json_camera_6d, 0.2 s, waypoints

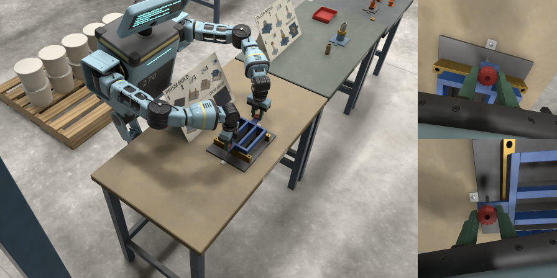R 92 33 1806, 0 69 72, 46 -64 62, 31. L 244 -115 1948, -1 69 72, 83 41 -38, 31. Base. Camera 2278, 1 -69 -73
{"right": {"position": [0.092, 0.033, 1.806], "rotation": [-0.890, -0.330, 0.316, 0.457, -0.640, 0.618], "gripper": 0.031}, "left": {"position": [0.244, -0.115, 1.948], "rotation": [0.557, -0.592, 0.582, 0.830, 0.408, -0.380], "gripper": 0.031}, "base": [0.000, 0.000, 0.000]}

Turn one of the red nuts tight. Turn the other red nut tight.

{"right": {"position": [0.092, 0.033, 1.806], "rotation": [-0.589, -0.587, 0.556, 0.808, -0.425, 0.408], "gripper": 0.020}, "left": {"position": [0.243, -0.115, 1.948], "rotation": [0.874, -0.345, 0.342, 0.485, 0.631, -0.605], "gripper": 0.020}, "base": [0.000, 0.000, 0.000]}
